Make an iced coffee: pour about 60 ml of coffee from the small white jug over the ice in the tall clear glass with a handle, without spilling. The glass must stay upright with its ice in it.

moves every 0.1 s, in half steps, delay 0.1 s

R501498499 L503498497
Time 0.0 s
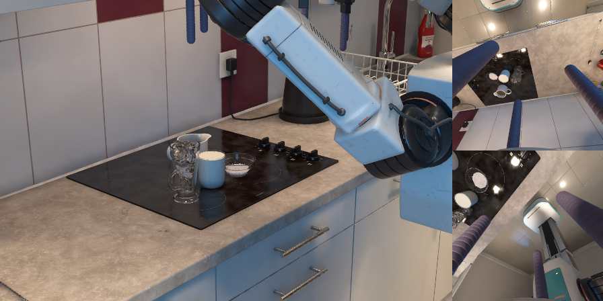C520 R568596709500600500567500575116e655577718 L496572618500600500433500425116e508536524

R501504499 L503504497
R503518497e496520502 L501518499e497520506
R501534499e497536500 L501534499e497538506
R501546499e496546502 L500544497e497546503
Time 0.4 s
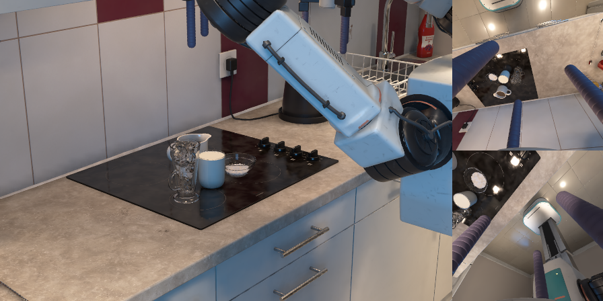C520 R569599708500600500567500575116e655579719 L496576618500600500433500425116e508538524

R500546497e496548502 L500546497e497544503
R500544497e496546502 L501544499e497544503
R503538497e497540500 L503538497e497542506
R503532497e496536499 L503532497e500538506
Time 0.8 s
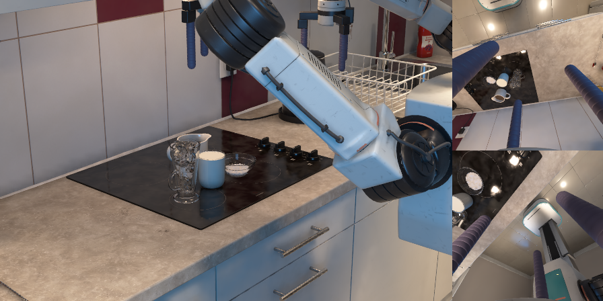C520 R568610709500600500567500575116e655590719 L496586618500600500433500425116e507548523

R501518499e494526497 L503520497e503530508
hold
hold
hold
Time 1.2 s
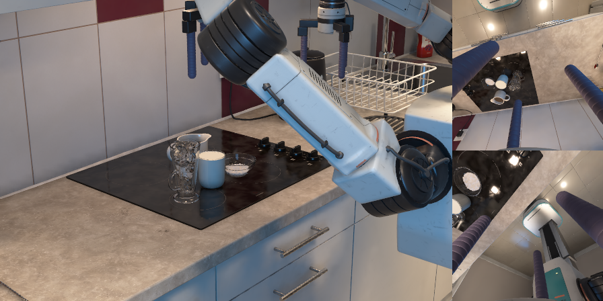C520 R568613709500600500567500575116e655595718 L496589618500600500433500425116e508554524

hold
L500500497
L500502503501498499500
L502508513503494497500
L505516524504488496500
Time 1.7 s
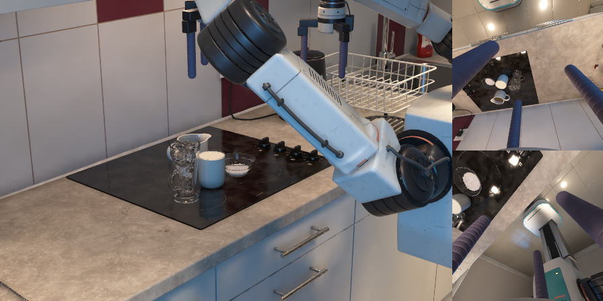C520 R568613709500600500567500575116e655595718 L496590618500600500434500425116e508554524

L507524537504484493500
L507532548507478490500
L507540559510474487500e480518533
L508544565511470486500e477522536
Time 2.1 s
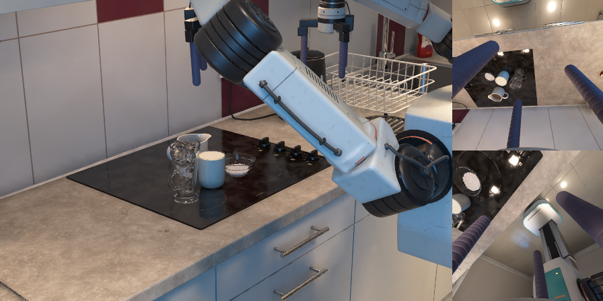C520 R568613709500600500567500575116e655595718 L497595626506600504444506417116e506555529

L508544568512470484500e480520536
L508542571514470485500e481520535
L504540572512468487500e483520536
L498536572511468486500
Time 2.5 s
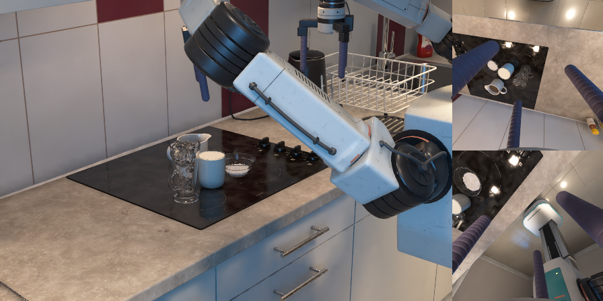C520 R568613709500600500567500575116e655595718 L498605642515598514465519408116e502559536

L494532574512470484500
L488530574514470485500
L482528574514468485500e487524543
R501498496 L478524576514468485500e487526546
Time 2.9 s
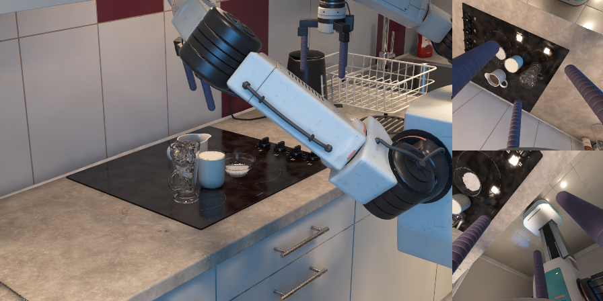C520 R568613709500600500567500575116e655595718 L496613659521594526490529405116e499562545

L478524576512468487500e490524548
L478524576512468487500
L480524577512468484500
L478524576512468484500
